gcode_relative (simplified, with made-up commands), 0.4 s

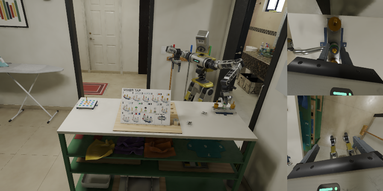R 404 8 263, 0 0 -100, 0 -100 0, 110. L 227 629 108, -20 16 -97, 62 79 1, 35. Base. Camera 1634 1696 927, -40 -81 -44, -90 43 3

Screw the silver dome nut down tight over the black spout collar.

T2 G91 G1 X0.0 Y-0.1 Z8.0 A0.0 B0.0 C0.0 S38.0
